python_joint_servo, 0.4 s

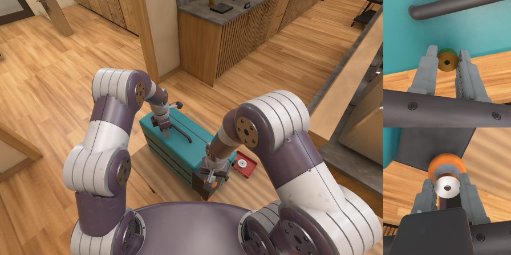R joints -26 -2 57 110 0 15 36, 282 -82 341, -1 0 -100, -18 -98 0, 33. L joints -8 36 20 87 0 37 122, 490 127 368, 0 0 -100, -92 -40 0, 26. Torso joints 875. Base. Camera 16 0 1042, 60 0 -80, 0 -100 0
right.servo_j([-0.453, -0.032, 0.998, 1.925, -0.005, 0.256, 0.635])
right.gripper.move(0.033)
left.servo_j([-0.144, 0.620, 0.356, 1.523, -0.004, 0.645, 2.133])
left.gripper.move(0.026)
torso.move(0.875)
base.move(0.000, 0.000, 0.000)

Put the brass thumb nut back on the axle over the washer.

right.servo_j([-0.452, 0.023, 1.036, 1.888, -0.002, 0.198, 0.632])
right.gripper.move(0.023)
left.gripper.move(0.000)
